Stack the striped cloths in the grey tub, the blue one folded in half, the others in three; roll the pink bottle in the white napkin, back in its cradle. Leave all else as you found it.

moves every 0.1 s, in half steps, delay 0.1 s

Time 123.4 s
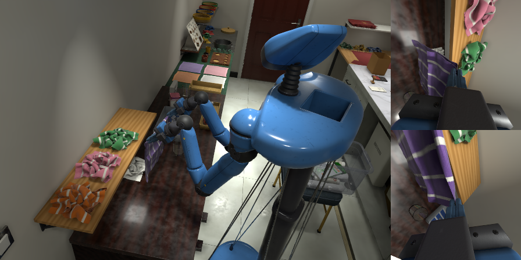C535 R475723593427565524439424520003e566747566 L455723533427565523439424520003e526755492

hold
hold
hold
hold
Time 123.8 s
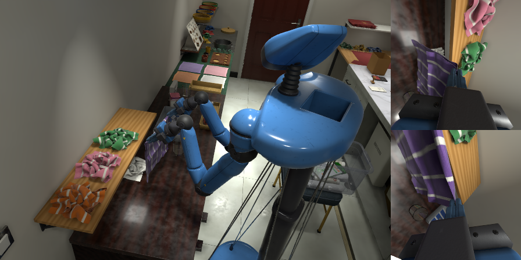C535 R475723593427564524439424520003e566747566 L455723533427565523439424520003e526755492

hold
hold
hold
hold
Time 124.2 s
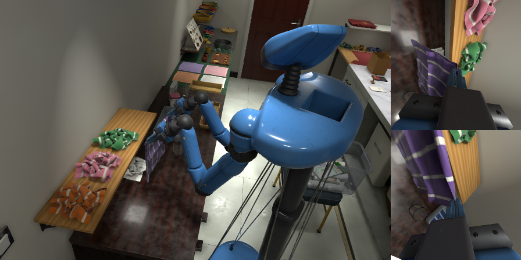C535 R475723593427564524439424520003e566747566 L455723533427565523439424520003e526755492

hold
hold
hold
hold
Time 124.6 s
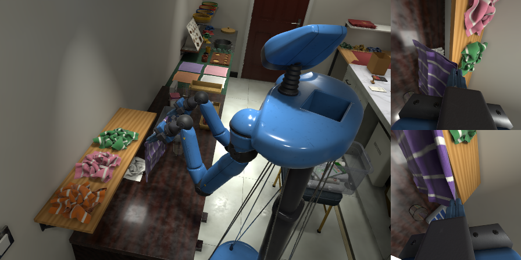C535 R475723593427564524439424520003e566747566 L455723533427565523439424520003e526755492

hold
hold
hold
hold
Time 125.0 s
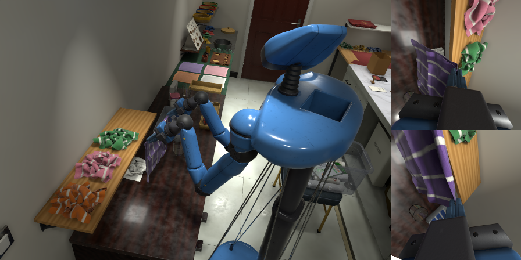C535 R475723593427564524439424520003e566747566 L455723533427565523439424520003e526755492

hold
hold
hold
hold
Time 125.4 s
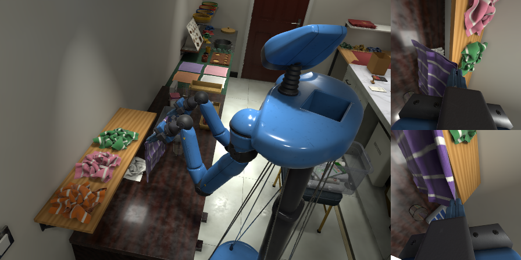C535 R475723593427564524439424520003e566747566 L455723533427565523439424520003e526755492

hold
hold
B500499501
B502493503
B504485506
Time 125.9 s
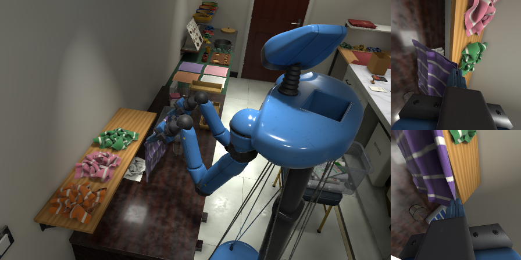C535 R475723593427564524439424520003e566747566 L455723533427565523439424520003e526755492

B506476509
B508469512
B511461514
B512455517
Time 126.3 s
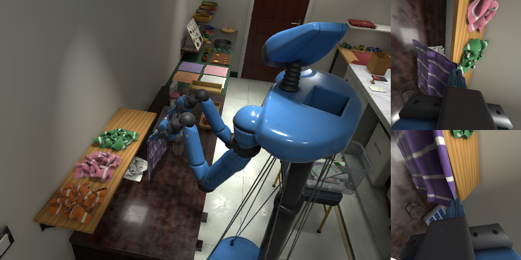C535 R476723600427564522438424518003e567747574 L458723539427565521438424518003e529755499

B514449520
B515445522
B517441523
B517438525
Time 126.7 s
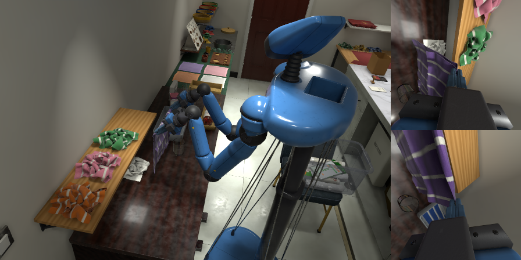C535 R477723615425564517437424514003e570747594 L463723553425565516437424514003e537755517

B518435526
B518433526
B519434525
B519435525
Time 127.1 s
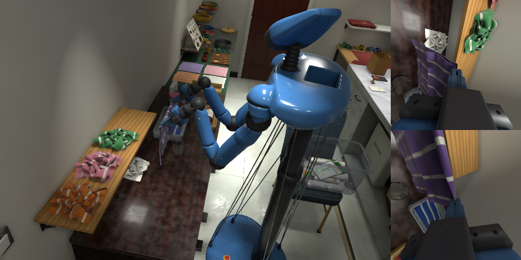C535 R478723636424564510436423509003e573747626 L470723573424565509436424509003e547755546

B518436525
B517439524
B516443523
B514448521
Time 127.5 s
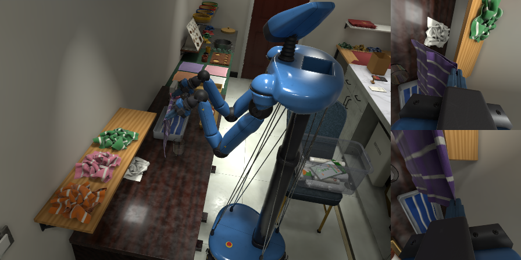C535 R477723654424564505436424504003e572747650 L473723590424565503436424504003e552755568

L500500497 B512453518
B511459516
B509466514
B507474510
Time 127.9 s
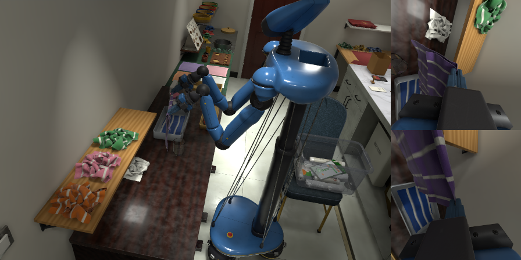C535 R476723664423564501436423501003e571747664 L475723601424564500436424501003e555755581

B505482507
B503490504
hold
hold
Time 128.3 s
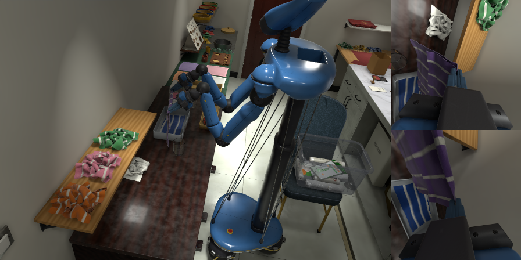C535 R475723669424564499436424500003e570747671 L475723605424565498435424500003e556755588

hold
hold
hold
hold
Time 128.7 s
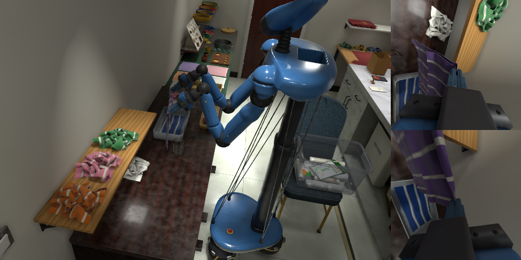C535 R475723667424564500436424499003e570747671 L475723604424565499435424499003e556755588

hold
hold
R504500512 L503500513
R508502529500502500500 L504502530502502499500
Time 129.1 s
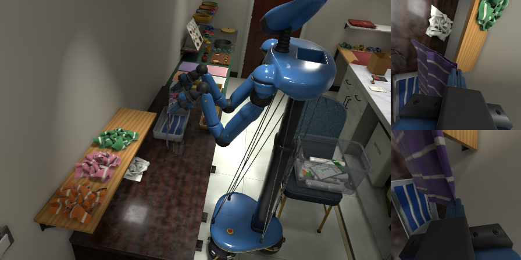C535 R475723669424564500436424499003e570748672 L475723606424565499435424500003e556755589

R512504544499504498500 L505504545500504497500
R514506553500504497500 L506506552499504498500
R516506559500504497500 L506506559499504498500
R517506560500504497500 L507506563500504497500
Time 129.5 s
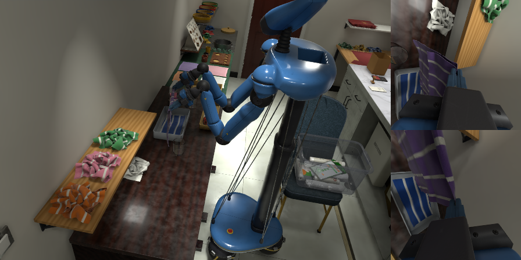C535 R477724678424566502434424501003e571748675 L476724615425566500434425502003e556754592

R517506563500504497500 L508506565502506499500
R517506566500504497500 L508506565502506499500
R518506567500506497500 L509506569500504497500
R518508570500506497500 L507506573500504497500
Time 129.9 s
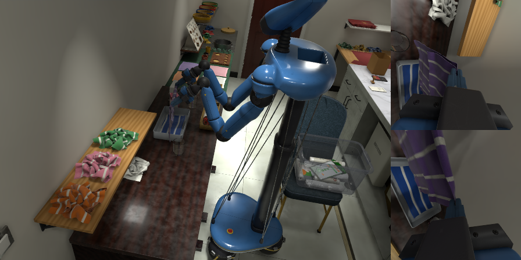C535 R481726693426567504433426503003e573749682 L478726630426567503433426504003e557752598

R519508572500504497500 L507508573500506497500
R519508572500504497500 L508506571502506496500
R518508567500506497500 L508506568500506497500
R517506563500506497500 L508506565500506497500
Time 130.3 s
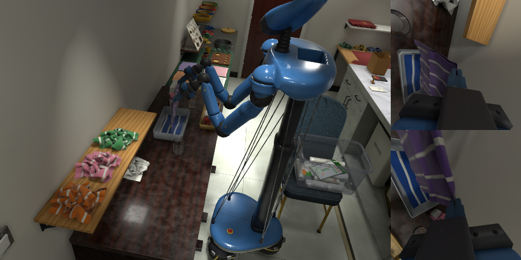C535 R485728711428569507432427506003e576750690 L479728648428569506431427507003e557749607

R516504559499504498500 L507506561
R515504557499504498500 L507506556502504499500
R513506551500504497500 L506506552500504497500
R512504544500504497500 L505504545500504497500
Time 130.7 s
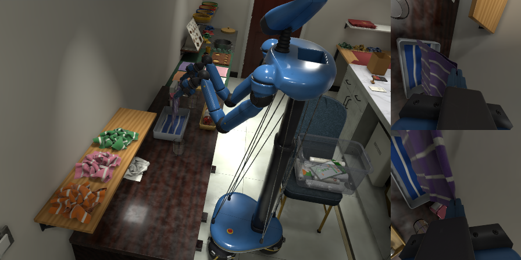C535 R488729722429570509431428509003e577749695 L480729659429570508431428509003e557747612

R510502535 L505502535
R507502525 L503502526502502499500
R503500513500502500500 L501500514
L502500503
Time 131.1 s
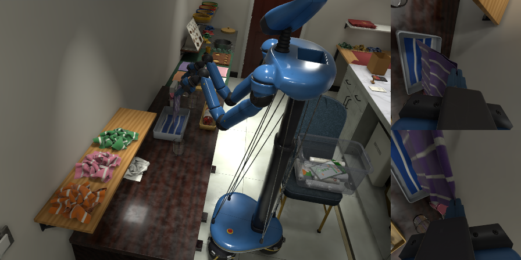C535 R490730729430571510430429510003e578749698 L481730666430571510430429510003e557744615

hold
R502500499
hold
hold
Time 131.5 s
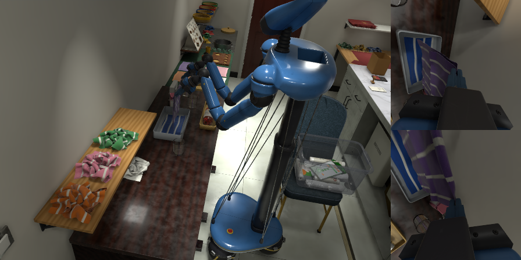C535 R490730729430571510430429510003e578749698 L481730666430571510430429510003e557744616

hold
hold
hold
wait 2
R504504499499498498500 L506506498499500498500
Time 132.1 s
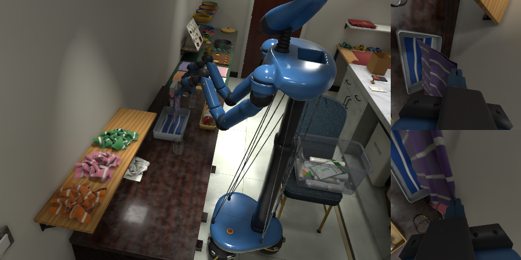C535 R490730729430571510430429510003e578749698 L481730666430571510430429510003e557744616

R512512498500498497500 L510512497
R516516498500500497500 L516516498500500497500
R517518496500500497500 L520518497500500497500
R520520497499500496500 L522520495499500496500
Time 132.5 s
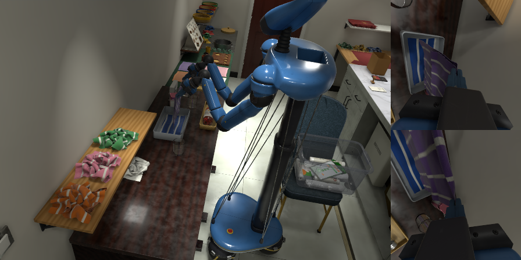C535 R492733729431572509429430510003e579750698 L484733666431572510429430510003e559746615

R520522497499498496500 L522522495499498496500
R520524497499498496500 L522524498499498496500
R519524498499500496500 L522526498499500496500
R517526499499500496500 L519526498499500496500
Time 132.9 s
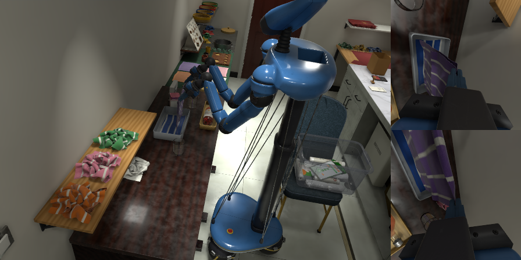C535 R497738728433574508427433510003e583752696 L488738665433574509427433510003e562748613

R514526499501500494500 L516526498499500496500
R512524498 L512524498499500496500
R506522498499498496500 L506522498501500494500
R502522499499498496500 L502522499501500494500
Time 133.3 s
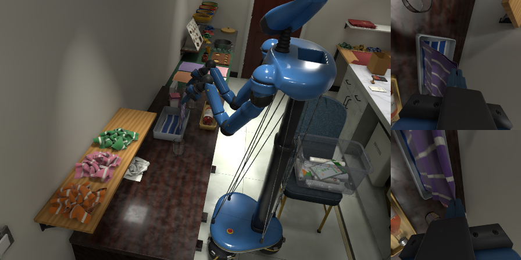C535 R500744728436577508424436509003e587754695 L492744665436576509424436510003e564751610

R496522501499500496500 L494524499499498496500
R490522500499500496500 L488522502499498496500
R486520501499500496500 L487520503499500496500
R484522502501500494500 L484522502499500496500
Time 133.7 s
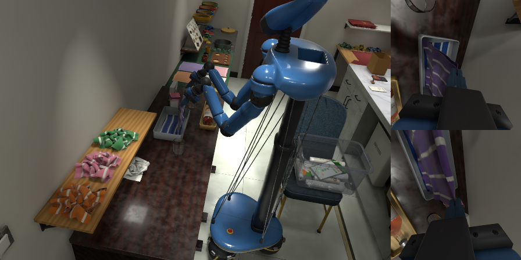C535 R498749728439579507422438510003e587755694 L490749665438578508422438510003e564751609

R483522504501500494500 L483522504499500496500
R478522505 L480522503501500494500
R475522504499500496500 L475524504501500494500
R471524505 L471524505499500496500
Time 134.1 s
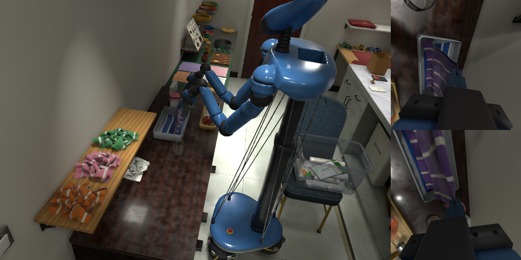C535 R494754729441581507420441510003e585754694 L485754666441581507420441510003e562750609

R467524506499500496500 L467522506499502496500
R467524506499500496500 L465522505499500496500
R467524506499502496500 L467524506499500496500
R468524505500502497500 L468524505500500497500
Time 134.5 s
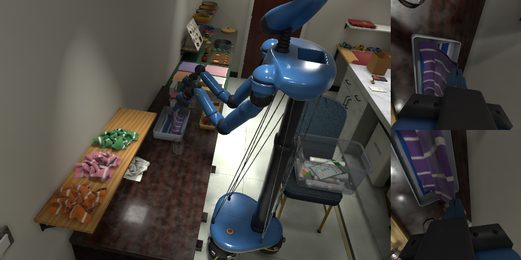C535 R485760731445583507418444511003e580751696 L477760668444583507418444511003e557747610

R468522505500500497500 L470524504502500496500
R468522505500500497500 L468524505501500494500
R468524505500500497500 L468524505
R471526505499500496500 L471526505500500497500
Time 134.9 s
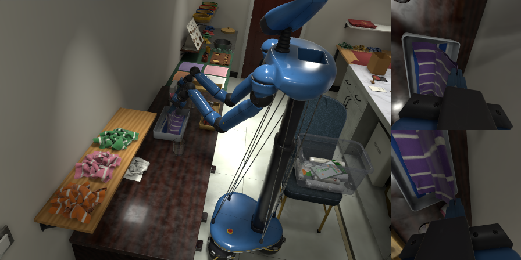C535 R479765731447584507416446511003e577749696 L471765668447584507416446511003e554746611

R471524505 L469524507500500497500
R471522505500500497500 L471522505500500497500
R474520506500500497500 L475520504500500497500
R477520503500500497500 L477520503500500497500
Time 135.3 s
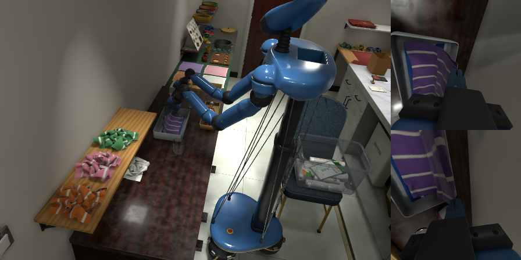C535 R472771733449586506415449511003e572745697 L464771670449585507415448511003e550743612

R477520503 L477520503
R478520505 L477520503499500498500
R478520505500500497500 L478520505
R480520503 L480520503500500497500
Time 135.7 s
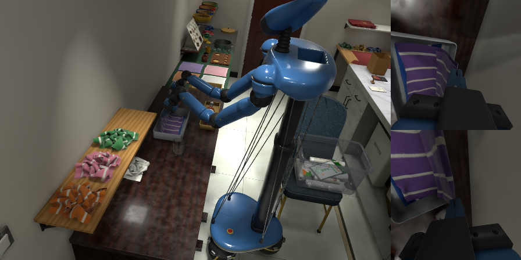C535 R466776734451587506414450511003e567741699 L458776671450586506414450511003e546739614

R480518503 L480520503
R484518502499500498500 L483518504500500497500
R484514502 L486514501
R488512502 L488512502
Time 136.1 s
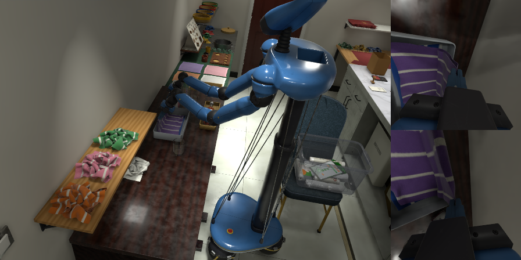C535 R463780734452587506413451511003e564739699 L454780671451587506414451511003e543736615

R491508502 L491508502
R496502501 L496502501
hold
hold
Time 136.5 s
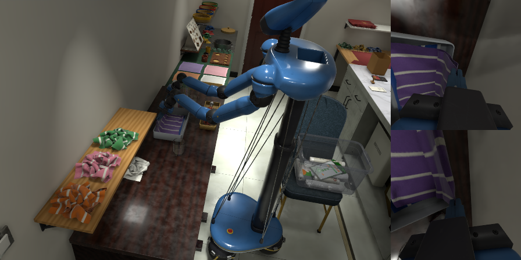C535 R461781735452587506413451511003e562737700 L453782672451587506414451511003e541735615

L502500499499500498500
hold
R500500500
hold
hold
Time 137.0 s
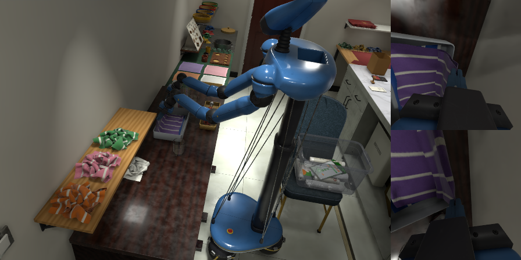C535 R461781735452587506413451511003e563737700 L453782671452588506413452511003e541734615

hold
R509500498500500497500 L510500500
R519504498 L519502498500500497500
R523504497499500496500 L523504497501500494500
R526504497501500494500 L526502497501500494500
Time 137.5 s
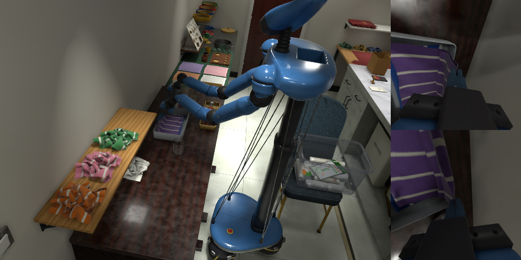C535 R463782734453588506412453511003e564739699 L455782671453588506413453511003e543736615

R527506496501502494500 L527504496499500496500
R526508494498502494500 L526506494498500494500
R523506494498500494500 L525506496499500493500
R523508494499498493500 L525510496499500493500
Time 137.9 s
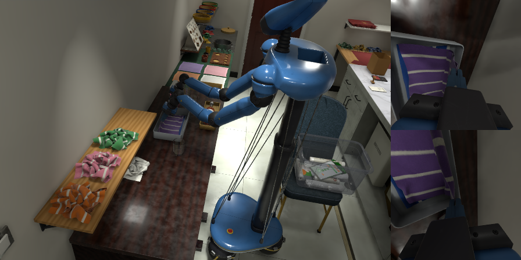C535 R468783734457590506411456512003e567741699 L460783671456590506411456512003e545738614

R523510497501500494500 L522510495499500493500
R523512497499500496500 L522510495
R522512495498500494500 L522512495498500494500
R522512495499500493500 L525514496499500493500
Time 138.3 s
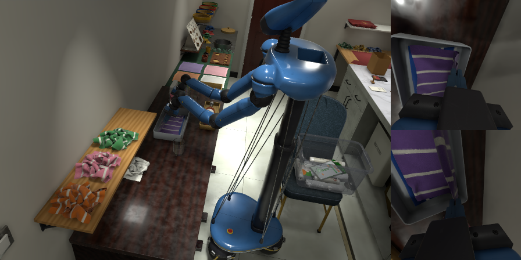C535 R473786733460592505409460512003e569743698 L465785670460592506409460512003e547741612

R520512497499500493500 L523512497499500493500
R522516495499500493500 L520514497499500493500
R522516495499500493500 L520516497499500493500
R522518495499500493500 L522520495498500491500
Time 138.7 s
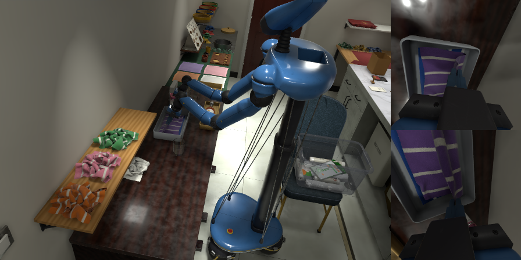C535 R478789732465594505407465512003e571745697 L470788669465593505407464512003e549742612

R520518497499500493500 L522520495498500491500
R520520497499500493500 L519520495499500493500
R517520496499500493500 L517520496499500493500
R517522496499500493500 L517520496499500493500
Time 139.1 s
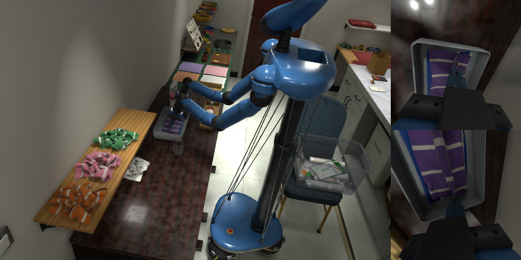C535 R483793731470595504405470512003e573746696 L475793668470595504405470513003e550743611

R517522496498500494500 L517522496
R516522498499500496500 L516522498499500496500
R516524498499500496500 L516524498499500493500
R515526496499500493500 L516524498499500493500
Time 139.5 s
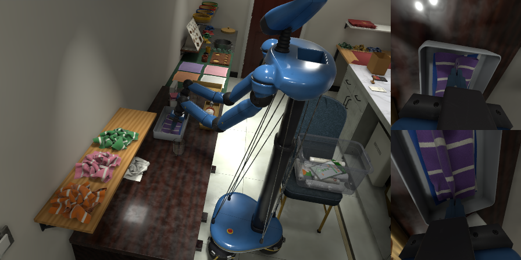C535 R486798730475597503404475512003e574747696 L478798667474597504404474513003e551744610

R513526497 L515526496499500496500
R513524497499500496500 L513526497499500496500
R516524498499500496500 L513524497501500494500
R513522497499500496500 L512520498499500496500
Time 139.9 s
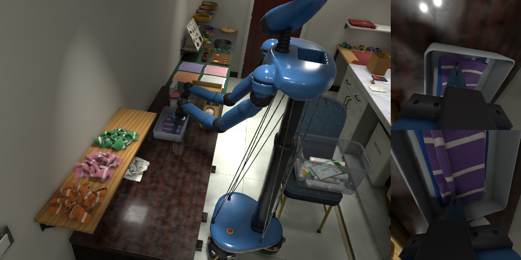C535 R489804730479598503403479512003e575748696 L481804667478598503403478513003e552745610

R509518498 L509516498499500496500
R506512501500500497500 L507512499
R504506499 L504508499
hold
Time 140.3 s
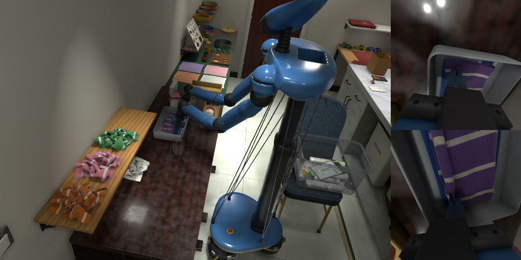C535 R492808730482598503403482513003e575748695 L484808667481598503403481513003e552745609

hold
R500500500
hold
R503498500 L506498498
R504496499 L512498496
R506498498 L515500496
